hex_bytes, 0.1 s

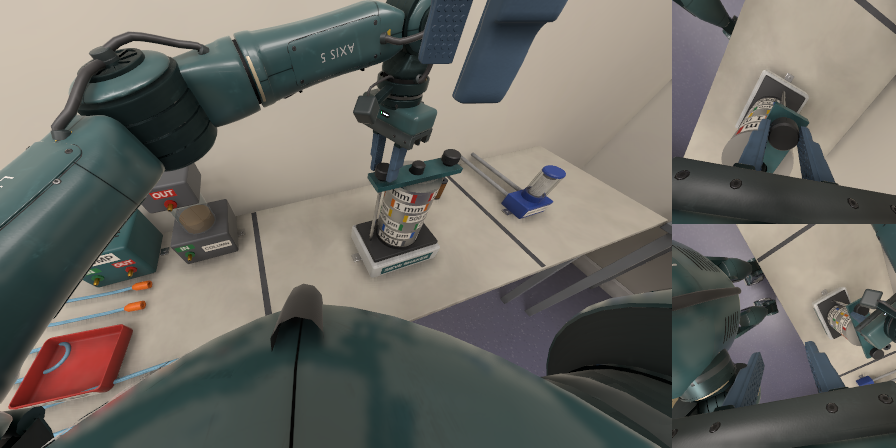R 65 32 144, 0 100 1, -4 -1 100, 50. L 90 254 349, -1 100 -1, -59 0 81, 33. Base. Head -7 50. Camera 551, 0 76 64, 100 0 0

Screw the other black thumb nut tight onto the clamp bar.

8008008008008008008C7800800800800800800C3C800800800800800
